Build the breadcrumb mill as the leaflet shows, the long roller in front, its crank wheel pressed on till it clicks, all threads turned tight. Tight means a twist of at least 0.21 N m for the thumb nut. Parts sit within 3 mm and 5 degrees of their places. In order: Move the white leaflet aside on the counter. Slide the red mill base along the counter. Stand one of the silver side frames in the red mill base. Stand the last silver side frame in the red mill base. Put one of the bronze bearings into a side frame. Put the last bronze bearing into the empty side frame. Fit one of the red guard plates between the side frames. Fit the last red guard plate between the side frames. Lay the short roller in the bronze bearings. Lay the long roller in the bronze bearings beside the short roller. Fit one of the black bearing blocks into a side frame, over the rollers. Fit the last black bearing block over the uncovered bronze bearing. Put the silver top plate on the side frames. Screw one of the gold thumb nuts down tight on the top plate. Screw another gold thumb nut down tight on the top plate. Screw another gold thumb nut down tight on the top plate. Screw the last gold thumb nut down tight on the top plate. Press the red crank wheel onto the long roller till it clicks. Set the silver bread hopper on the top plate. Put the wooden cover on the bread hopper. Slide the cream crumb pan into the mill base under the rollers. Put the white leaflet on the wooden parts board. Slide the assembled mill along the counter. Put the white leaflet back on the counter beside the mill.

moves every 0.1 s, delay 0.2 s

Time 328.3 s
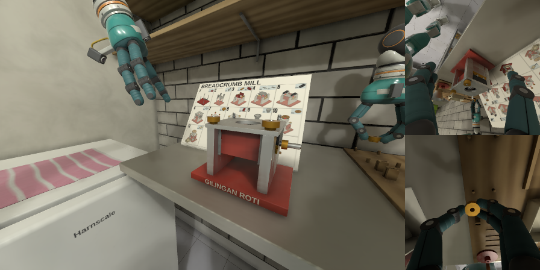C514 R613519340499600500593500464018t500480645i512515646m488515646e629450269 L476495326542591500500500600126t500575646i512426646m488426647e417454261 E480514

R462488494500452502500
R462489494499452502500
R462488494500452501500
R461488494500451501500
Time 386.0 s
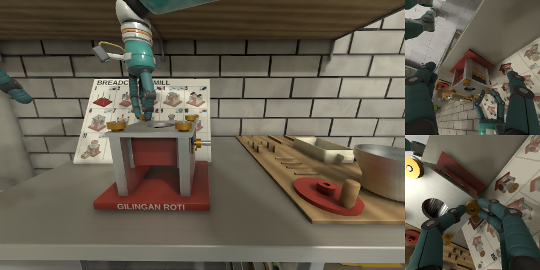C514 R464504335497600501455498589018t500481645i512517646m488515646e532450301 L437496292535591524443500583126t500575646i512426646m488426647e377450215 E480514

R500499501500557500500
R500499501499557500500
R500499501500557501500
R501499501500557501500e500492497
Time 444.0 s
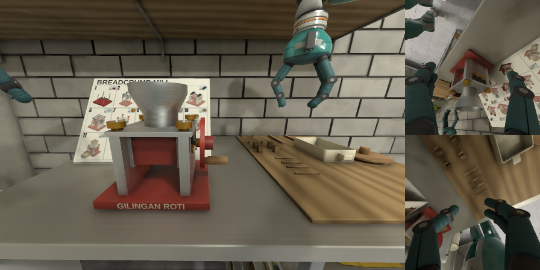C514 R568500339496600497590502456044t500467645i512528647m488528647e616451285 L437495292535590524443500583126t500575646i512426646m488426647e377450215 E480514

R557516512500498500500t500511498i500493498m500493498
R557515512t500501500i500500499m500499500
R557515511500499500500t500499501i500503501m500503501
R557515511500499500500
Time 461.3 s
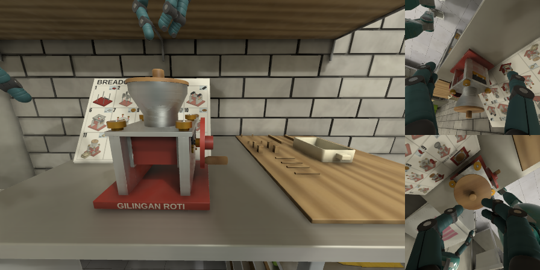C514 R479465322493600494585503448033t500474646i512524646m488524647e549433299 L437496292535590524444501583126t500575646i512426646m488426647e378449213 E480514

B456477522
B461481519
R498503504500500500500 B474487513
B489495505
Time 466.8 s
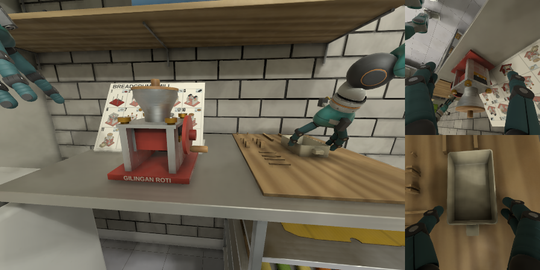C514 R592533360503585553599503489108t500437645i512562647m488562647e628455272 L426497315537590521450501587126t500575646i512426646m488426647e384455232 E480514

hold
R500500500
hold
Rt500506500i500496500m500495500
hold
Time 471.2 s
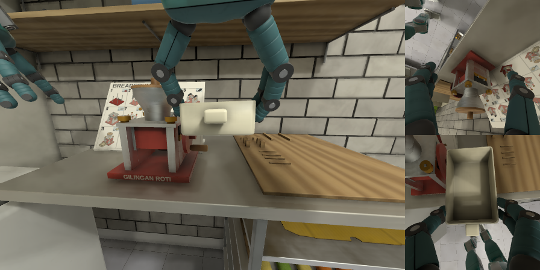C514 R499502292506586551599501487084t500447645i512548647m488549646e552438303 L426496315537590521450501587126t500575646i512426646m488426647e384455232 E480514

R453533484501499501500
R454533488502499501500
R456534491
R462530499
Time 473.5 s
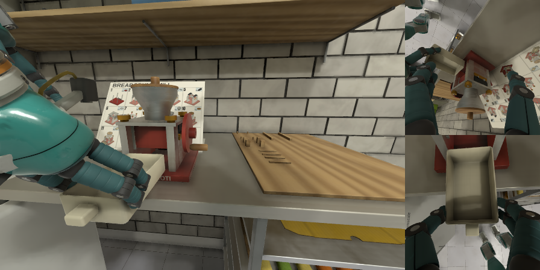C514 R464529293502585552600503491084t500447645i512548647m488549646e522455298 L426496315537590521450501587126t500575646i512426646m488426647e384454232 E480514

R501500505
R500500504
R500500505
R501500505
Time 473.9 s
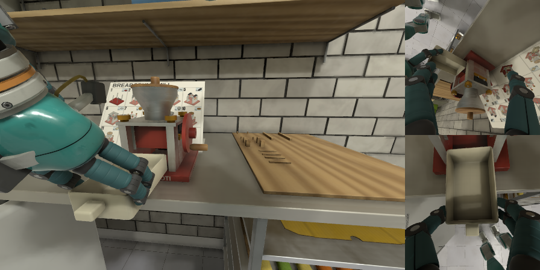C514 R464529295502585552600503491084t500447645i512548647m488549646e524455299 L426496315537590521450501587126t500575646i512426646m488426647e384454232 E480514

R501499504
hold
hold
R500500501
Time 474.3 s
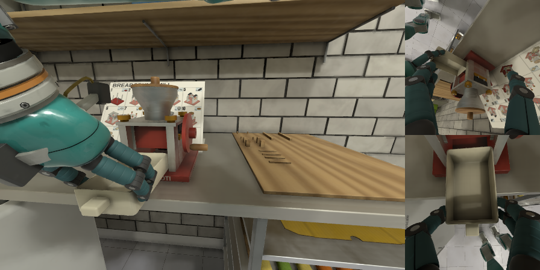C514 R464529296502585552600503491084t500447645i512548647m488549646e524455300 L426496315537590521450501587126t500575646i512426646m488426647e384454232 E480514

R501500509
R502500518
R502500524
R502501526
R503501525
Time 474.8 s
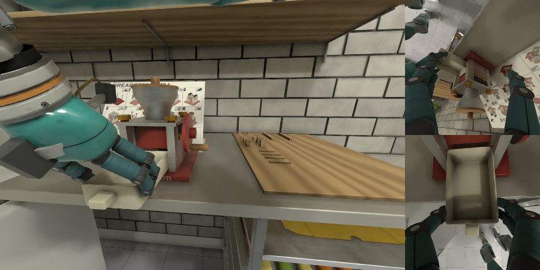C514 R465529303502585552600503491084t500447645i512548647m488549646e528455301 L426496315537590521450501587126t500575646i512426646m488426647e384454232 E480514

R503501522
R502501518
R501501514
R501501512
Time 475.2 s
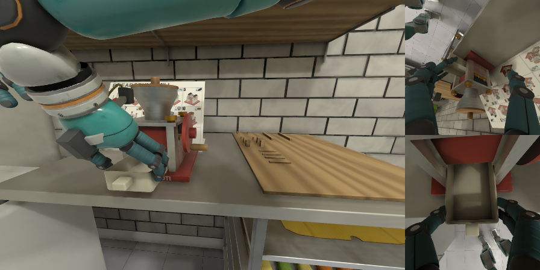C514 R466530313502585552600503491084t500447645i512548647m488549646e532456303 L426496315537590521450501587126t500575646i512426646m488426647e384454232 E480514

R501501510
R501501506
hold
R500501500
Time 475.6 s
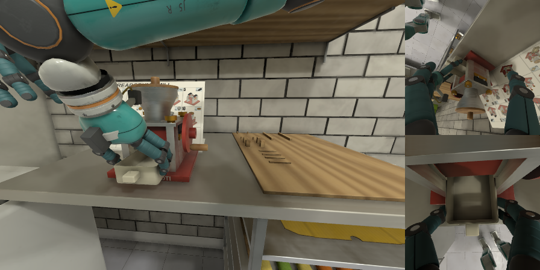C514 R466530317502585553600503491084t500447645i512549647m488549646e533456304 L426496315537590521450501587126t500575646i512426646m488426647e384454232 E480514

hold
Rt500519499i500485499m500484499
Rt500506500i500495500m500495500
R500500500t500499500i500501500m500501500
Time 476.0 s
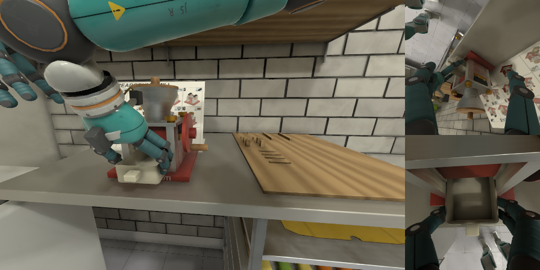C514 R466530317502585553600503491084t500447645i512549647m488549646e533456304 L426496315537590521450501587126t500575646i512426646m488426647e384454232 E480514

Rt500498500i500502500m500502500
Rt500497500i500503500m500503500
Rt500496500i500504500m500504500
Rt500494500i500507500m500508500
Rt500497500m500506500
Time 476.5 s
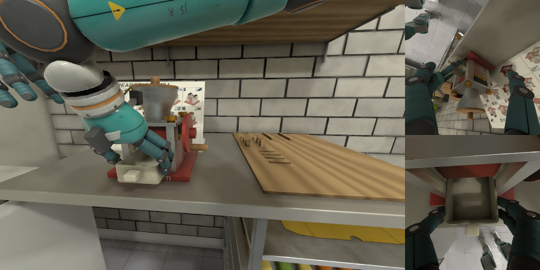C514 R466530317502585553600503491091t500443645i512552647m488552646e533456304 L426496315537590521450501587126t500575646i512426646m488426647e384454232 E480514

hold
hold
hold
hold
hold
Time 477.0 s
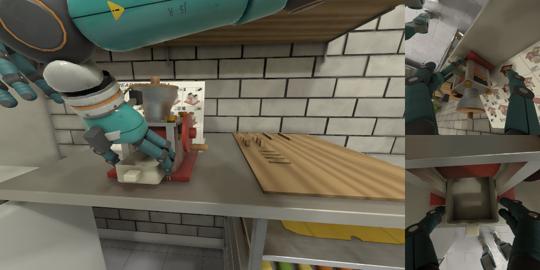C514 R466530317502585553600503491100t500440645i512558647m488558646e533456304 L426496315537590521450501587126t500575646i512426646m488426647e384454232 E480514

hold
R500501498
R499502490
R498502479499500499500
R500502470e489497494
R505502467500501499500
R516501473
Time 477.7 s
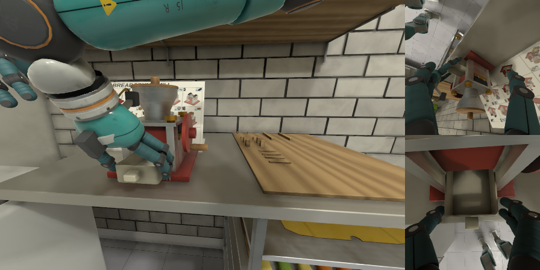C514 R466531309503585552600502491100t500440645i512558647m488558646e530456302 L426496315537590521450501587126t500575646i512426646m488426647e384454232 E480514

R526502483
R529501494
R525500502
R515500511499500499500
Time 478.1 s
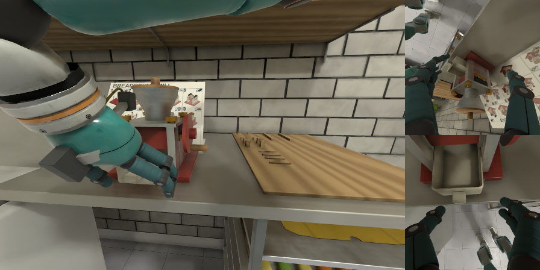C514 R474532301504585552600502490100t500440645i512558647m488558646e534455304 L426496315537590521450501587126t500575646i512426646m488426647e384454232 E480514

R506500518
R502501522
R502501522
R502500518
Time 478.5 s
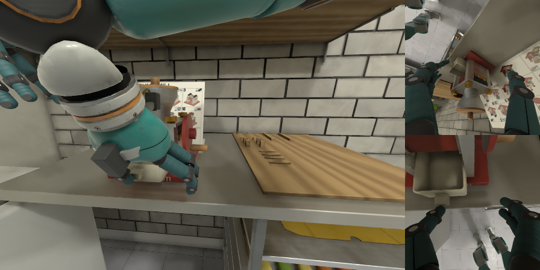C514 R479532306504585552600501490100t500440645i512558647m488558646e540455305 L426496315537590521450501587126t500575646i512426646m488426647e384454232 E480514

R501499514
R501500510
R501500507
R500500506
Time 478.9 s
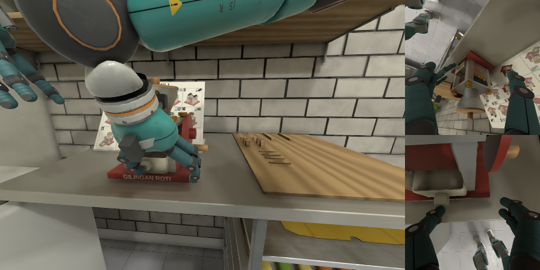C514 R480532314504586552600501490100t500440645i512558647m488558646e543455306 L426496315537590521450501587126t500575646i512426646m488426647e384454232 E480514

R500500506
hold
hold
Rt500500501
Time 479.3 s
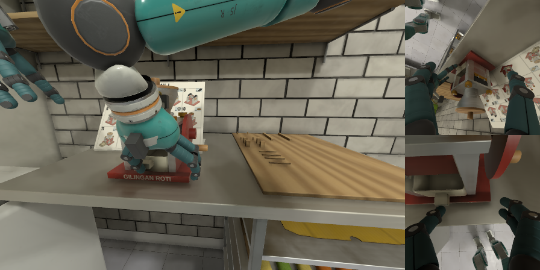C514 R480532315503586551600501492100t500441645i512558647m488558646e544455307 L426496315537590521450501587126t500575646i512426646m488426647e384454232 E480514

hold
R500500503t500508501i500496500m500495500
R500500496t500513500i500488500m500488500
R501499486m500488500
R509494478498501500500i500488500m500488500
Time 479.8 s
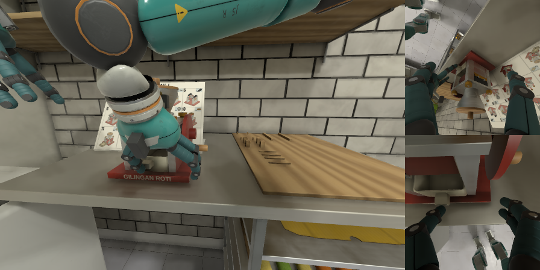C514 R480532314503585552600501492090t500446646i512554647m488553646e544455307 L426496315537590521450501587126t500575646i512426646m488426647e384454232 E480514

R520488476495501500500t500504500i500488500m500488500
R535481484491501501500t500503500i500488500m500488500e538483502
R546477493489500501500t500505500i500488500m500488500e557480501
R552475499488500501500t500508500i500488500m500488500e567482497
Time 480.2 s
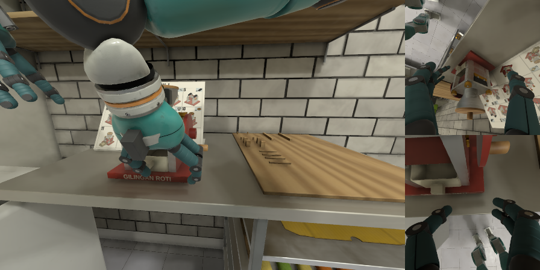C514 R489527305503589546600501490067t500454646i512539647m488538646e551451307 L426496315538590521450501587126t500575646i512426646m488426647e384454232 E480514

R553475501488501501500t500510500i500495500m500495500e570485491
R552474501489501501500t500512500i500495500m500495500
R549474503490502502500t500512500i500496500m500497500
R537479513489508510500t500504499i500494499m500495499
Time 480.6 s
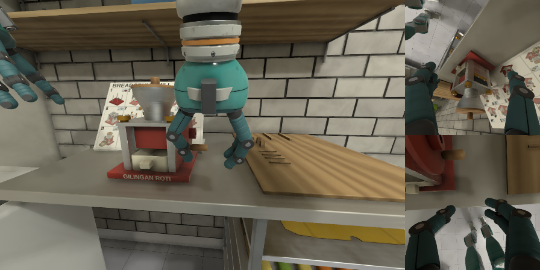C514 R508517305501594533599502490050t500463646i512530647m488529647e580444303 L426496315537590521450501587126t500575646i512426646m488426647e384454232 E480514

R523483525487516518500t500503500i500498500m500498500
R513486531486520522500t500506499i500496499m500496499
R507488531486520523500t500513497i500492498m500492498
R504490529485519523500t500502500i500499500m500499500
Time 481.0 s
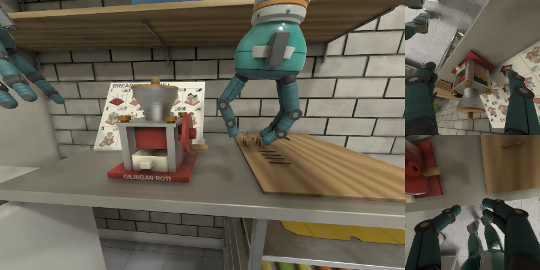C514 R521508312487598518595518474038t500470645i512526646m488526646e605446293 L426496315537590521450501587126t500575646i512426646m488426647e384454232 E480514

R503491528484519523500t500497501i500503501m500503501
R504491529484519522500
R504491528483519522500e513508491
R503491527482518522500e509507494
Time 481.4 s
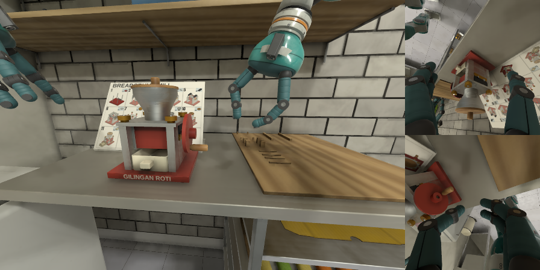C514 R523504324457590504573537443032t500475645i512524646m488524646e614450287 L426496315537590521450501587126t500575646i512426646m488426647e384454232 E480514

R503492527481518521500
R503493527480517521500
R503492527480517521500
R503491527479517521500
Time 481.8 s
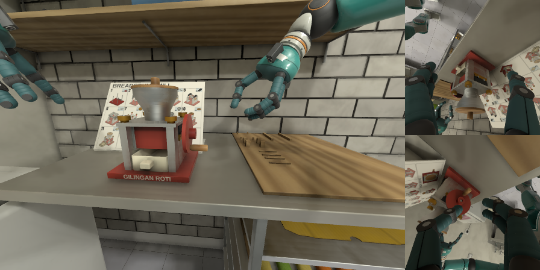C514 R525499338428569496538534414036t500473646i512526647m488526646e617454286 L426496315537590521450501587126t500575646i512426646m488426647e384454232 E480514

R503491527479516520500
R502491527478515520500
R502492528477515520500
R502492529477515520500
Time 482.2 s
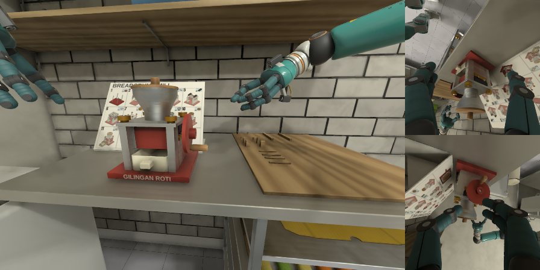C514 R526494349410543497509512401036t500473646i512526647m488526646e616461288 L426496315537590521450501587126t500575646i512426646m488426647e384454232 E480514

R502491529478514520500
R502490528478513520500
R502491527479512518500
R502492525482510515500
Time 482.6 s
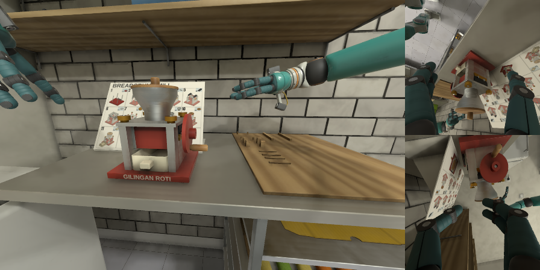C514 R527490362401515506490477403036t500473646i512526647m488526646e614469291 L426496315537590521450501587126t500575646i512426646m488426647e384454232 E480514

R501493522485508513500e493508505
R500495516489506510500
R500496512493504507500
R500498506496502503500
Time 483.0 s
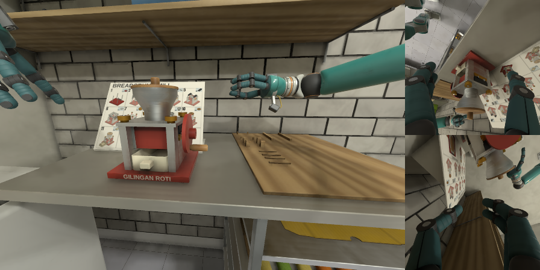C514 R528487371401499516486455412036t500473646i512526647m488526646e611473293 L426496315537590521450501587126t500575646i512426646m488426647e384454232 E480514

R500499502499501501500
hold
hold
hold
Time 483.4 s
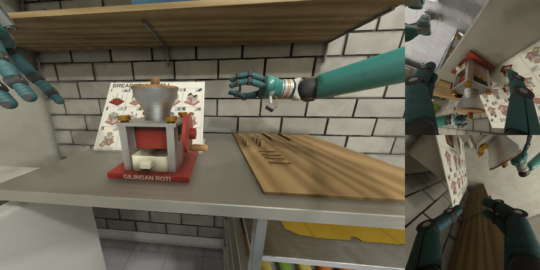C514 R528486373402496519486450414036t500473646i512526647m488526646e610474294 L426496315537590521450501587126t500575646i512426646m488426647e384454232 E480514

B504498502
B515493507
B529486514
B540481520
B544479522
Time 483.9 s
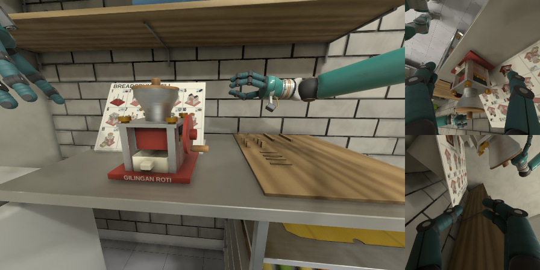C513 R528485373402496519486451414036t500473646i512526647m488526646e611475295 L426496315537590522450500587126t500575646i512426646m488426647e384455233 E480514

B539481519
B527487514
B511494506
hold
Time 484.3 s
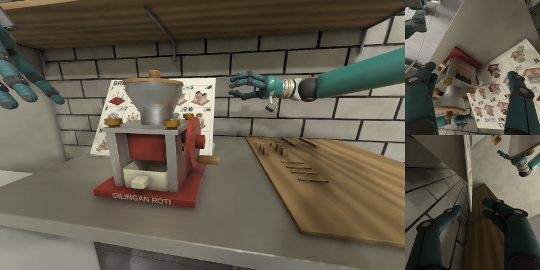C514 R528486373402496519486450414036t500473646i512526647m488526646e610474294 L426496315537590520450501587126t500575646i512426646m488426647e384454231 E480514

hold
hold
hold
hold
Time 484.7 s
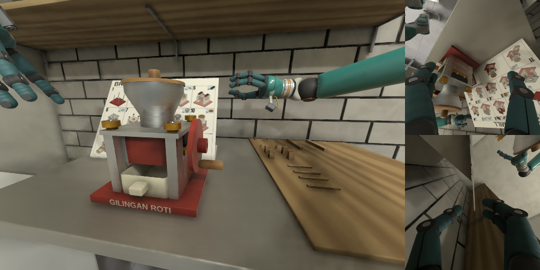C514 R528485373402496519486451414036t500473646i512526647m488526646e610474294 L426496315537590521450500587126t500575646i512426646m488426647e384454232 E480514

hold
hold
hold
hold
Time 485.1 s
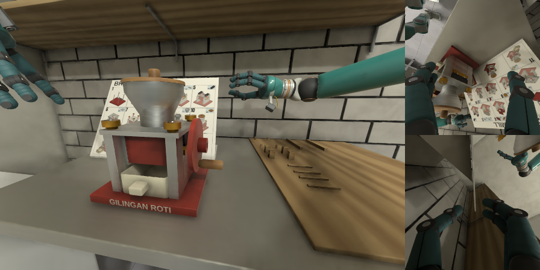C514 R528486373402496519486451414036t500473646i512526647m488526646e610474294 L426496315537590521450501587126t500575646i512426646m488426647e384454232 E480514

R490500500
R479499500
R471498500
R468499501501500499500
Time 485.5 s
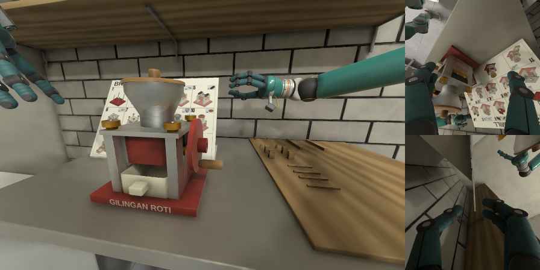C514 R525486373402496519486451414036t500473646i512526647m488526646e609475295 L426496315537590521450501587126t500575646i512426646m488426647e384454232 E480514

R467500503
R467500505
R468501505500501500500
R470500505
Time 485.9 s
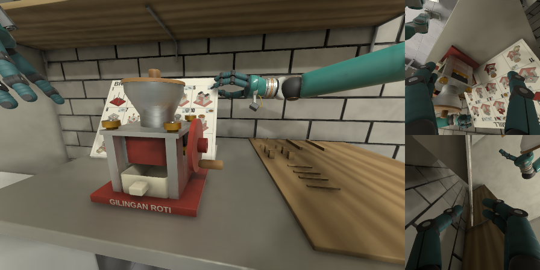C514 R511485374402496518486451414036t500473646i512526647m488526646e602476299 L426496315537590521450501587126t500575646i512426646m488426647e384454232 E480514

R476499504500501499500
R481500503
R485500502
R488501502
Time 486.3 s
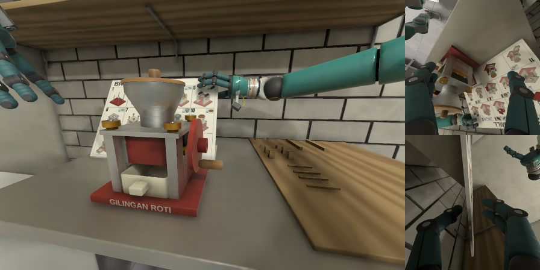C514 R500485376402497520485451414036t500473646i512526647m488526646e595477303 L426496315537590521450501587126t500575646i512426646m488426647e384454232 E480514

R489500502
R489500502
R493500501
hold
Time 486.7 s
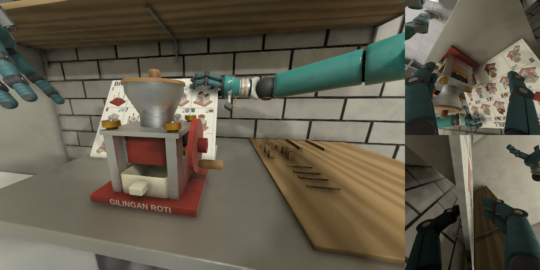C514 R494485377402497520484451414036t500473646i512526647m488526646e591478304 L426496315537590521450501587126t500575646i512426646m488426647e384454232 E480514

R500500500
hold
Rt500504500i500496500m500496500
Rt500505500i500495500m500495500
Rt500505500i500495500
